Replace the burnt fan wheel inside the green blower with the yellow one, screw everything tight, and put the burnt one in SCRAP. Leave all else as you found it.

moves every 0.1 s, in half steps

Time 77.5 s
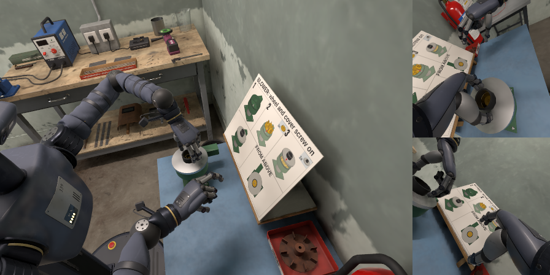C545 R484651341562571534542434562085t515497625i524597626m506597626r490540566l478540559e436617230 L462661391499600500431499572065t515493625i524414625m507414625r490459566l479461560e388618464

L501500498500410500500
L501500498500408500500e522458479
L501500498500406500500
L500498500500400500500e553452452
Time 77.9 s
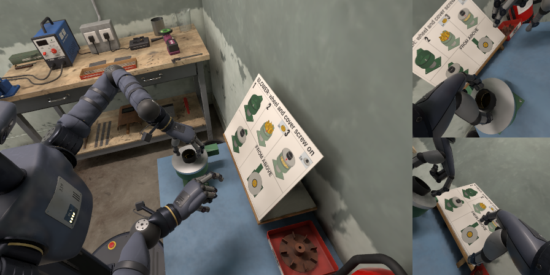C545 R484651341562571534542434562085t515497625i524597626m506597626r490540566l478540559e436617230 L462661391500600499400500506065t515493625i524414625m507414625r490459566l479461560e392611461

L498500499502390501500
L501500498502382501500
L501500498502380501500e583464409
L501502498503378502500e568444399
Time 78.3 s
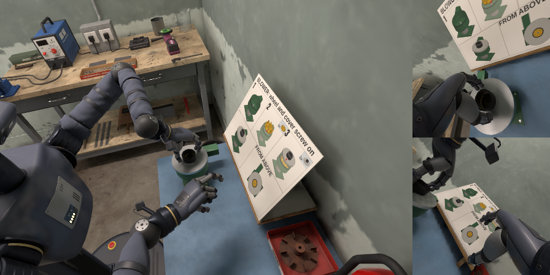C545 R484651341562571534542434562085t515497625i524597626m506597626r490540566l478540559e436617230 L462661391501600498429499430065t515493625i524414625m507414625r490459566l479461560e407603446

L498504499502378504500e548420385
L498504499503386502500e530422390
L498504499502398501500i500501500m500501500e527460416
L500504500502422501500t500491500i500510500m500509500e520486446
